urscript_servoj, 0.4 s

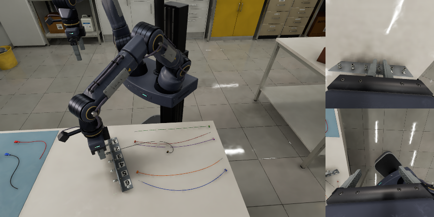R joints -42 11 -18 93 -14 84 64, 389 -134 254, 0 1 -100, -61 -79 -1, 110. L joints -5 50 -17 61 -8 68 151, 608 277 55, 0 0 -100, -42 -91 0, 16. Torso joints 481. Camera 767 721 634, -57 -50 -66, -66 75 0
servoj([-0.7372, 0.1938, -0.3216, 1.6317, -0.2515, 1.4697, 1.1207]) # right
rq_move(0) # right
servoj([-0.0809, 0.8651, -0.2986, 1.0690, -0.1359, 1.1926, 2.6413]) # left
rq_move(218) # left
set_torso([0.481])

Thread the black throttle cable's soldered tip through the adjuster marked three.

servoj([-0.7375, 0.1964, -0.3213, 1.6303, -0.2526, 1.4715, 1.1195]) # right
servoj([-0.0784, 0.8694, -0.2990, 1.0749, -0.1350, 1.1811, 2.6402]) # left
